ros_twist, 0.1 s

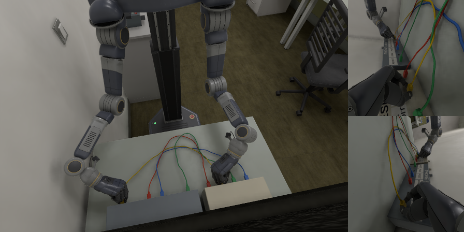R 632 -302 58, 64 4 -77, 0 100 5, 1, tips 17 37 124, 16 60 126, 6 45 63, -10 43 56, -22 41 51. L 637 126 60, 69 1 -72, -5 100 -4, 2, tips 16 -35 124, 16 -58 126, 6 -45 63, -10 -43 56, -22 -41 51. Base. Camera 739 -53 812, -53 4 -84, 17 98 -6

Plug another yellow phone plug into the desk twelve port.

right_twist: {linear: {x: 0.018, y: -0.003, z: 0.002}, angular: {x: 0.00, y: 0.00, z: 0.00}}
right_gripper: {position: 0.000}
right_thumb: {thumb_x: 0.000, thumb_y: 0.000, thumb_z: 0.000}
right_index: {index_x: 0.000, index_y: 0.000, index_z: 0.000}
right_middle: {middle_x: 0.000, middle_y: 0.000, middle_z: 0.000}
right_ring: {ring_x: 0.000, ring_y: 0.000, ring_z: 0.000}
right_little: {little_x: 0.000, little_y: 0.000, little_z: 0.000}
left_twist: {linear: {x: 0.019, y: 0.010, z: 0.002}, angular: {x: 0.00, y: 0.00, z: 0.00}}
left_gripper: {position: 0.000}
left_thumb: {thumb_x: 0.000, thumb_y: 0.000, thumb_z: 0.000}
left_index: {index_x: 0.000, index_y: 0.000, index_z: 0.000}
left_middle: {middle_x: 0.000, middle_y: 0.000, middle_z: 0.000}
left_ring: {ring_x: 0.000, ring_y: 0.000, ring_z: 0.000}
left_little: {little_x: 0.000, little_y: 0.000, little_z: 0.000}
cmd_vel: {linear: {x: 0.000, y: 0.000}, angular: {z: 0.00}}
